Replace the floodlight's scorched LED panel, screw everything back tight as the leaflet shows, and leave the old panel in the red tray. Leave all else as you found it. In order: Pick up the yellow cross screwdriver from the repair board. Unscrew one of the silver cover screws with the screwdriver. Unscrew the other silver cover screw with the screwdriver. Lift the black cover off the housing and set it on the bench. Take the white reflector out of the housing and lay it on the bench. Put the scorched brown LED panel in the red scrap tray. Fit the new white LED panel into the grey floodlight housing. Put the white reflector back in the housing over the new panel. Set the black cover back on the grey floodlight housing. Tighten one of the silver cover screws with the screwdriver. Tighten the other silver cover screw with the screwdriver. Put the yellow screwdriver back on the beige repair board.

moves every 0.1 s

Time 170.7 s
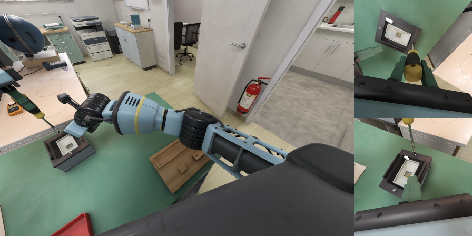C547 R397593322424564509512500599000e514567304 L368567329500600500418500558033e380524254 E482547

L501503499500558499500
L501503499500560499500
L501503499500560499500e499500499
L501503498500560500500
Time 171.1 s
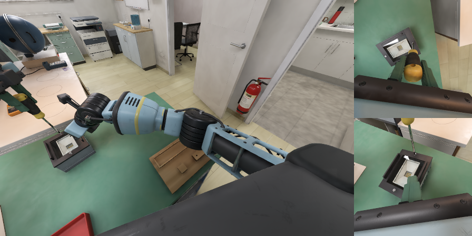C547 R397593322424564509512500599000e514567304 L368567329500600500494500600033e380524254 E482547

L500503498500560500500
L499503498500560499500
L498503498500559499500
L498503498500559499500
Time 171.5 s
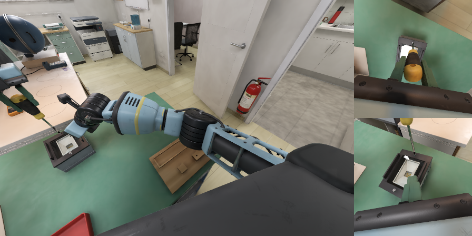C547 R397593322424564509512500599000e514567304 L368567328500600500566500575033e379525253 E482547

L498503499500559499500
L498503499500558500500
L498503499500557500500
L498503500500557499500
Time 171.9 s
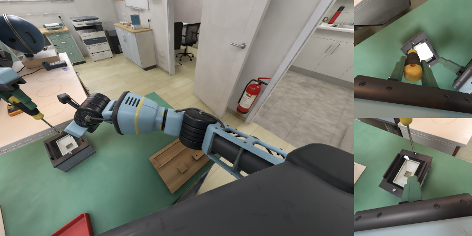C547 R397593322424564509512500599000e514567304 L368567327500600500599500488033e378526253 E482547

L498503500500557499500e500500499
L498503501500557499500
L498503501500557499500
L498503501500557500500
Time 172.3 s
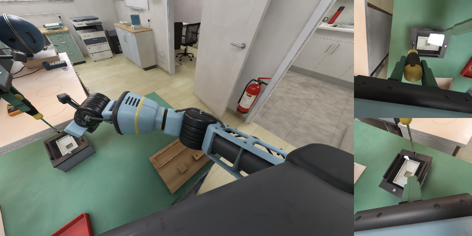C547 R397593322424564509512500599000e514567304 L367567327500600500556500417033e378526253 E482547

L499503501501558499500
L499503502500557499500
L499503502500557499500
L499503502500557499500
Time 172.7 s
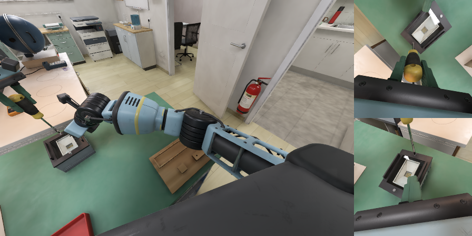C547 R397593322424564509512500599000e514567304 L367567328500600500475500403033e379527254 E482547

L499501501500544499500
L500497501500516500500
L500495500500486500500
L500495499500462501500e500495498
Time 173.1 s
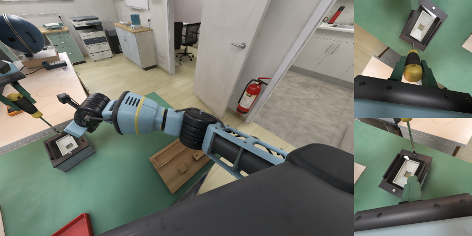C547 R397593322424564509512500599000e514567304 L367566328500600500467500406033e380527254 E482547

L501498498500448501500e498496497
L501499498500443501500
L500500498500442500500
L501500499500442500500
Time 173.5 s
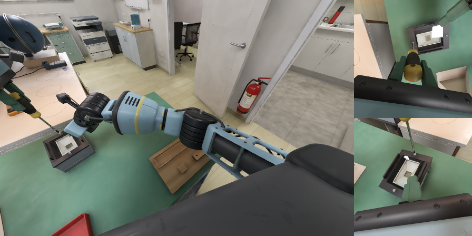C547 R397592322424564509512500599000e514566304 L367565327500600500539500408033e379525253 E482547

L502500499499442500500
L502500499499442501500
L502500500500442501500e500495499
L502500500500442501500
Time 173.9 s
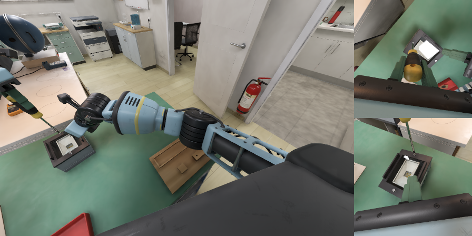C547 R397593322424564509512500599000e514567304 L368566327500600500596500471033e379525253 E482547

L502499500500442500500
L502503500499442500500
L501500501500442501500
L501499502500442501500
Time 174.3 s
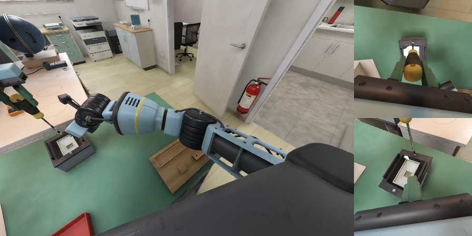C547 R397594322424564509512500599000e514567304 L368566328500600500577500564033e379525253 E482547

L500499502499442500500
L500500502499441500500
L500500502499442501500
L500500502500442501500e501496499
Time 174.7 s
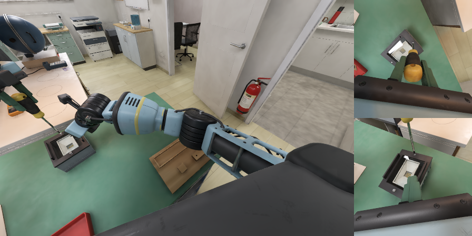C547 R397593322424564509512500599000e514567304 L368566329500600500500500600033e380525254 E482547

L500499501500442501500
R500500500 L499499500499442501500
L499498501500442500500
L499501501500442500500
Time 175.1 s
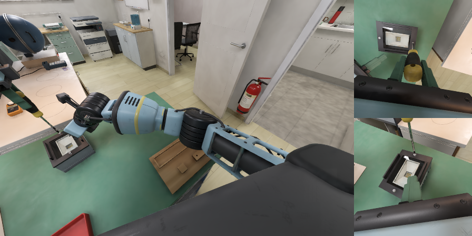C547 R397592322424564509512500599000e514566304 L368565329500600500423500564033e380523254 E482547

L498501500499453500500
L499499500499476500500
L500499500500493501500
hold
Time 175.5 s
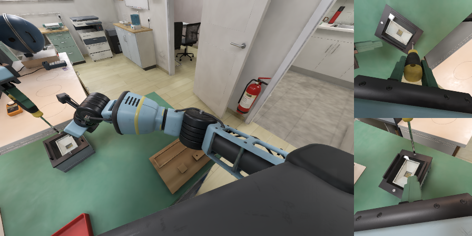C547 R397592322424564509512500599000e514566304 L368565329500600500407500536033e381522254 E482547

hold
hold
L501501501500501499500
L501503501500502500500
L501505500500502500500
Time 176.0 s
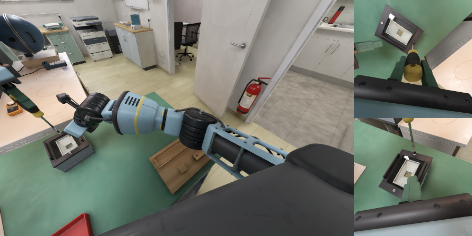C547 R397592322424564509512500599000e514566304 L368565329500600500407500537033e381523254 E482547

L500506500500506500500
L501505500500526499500
L502504500500548499500
L502504500500558499500
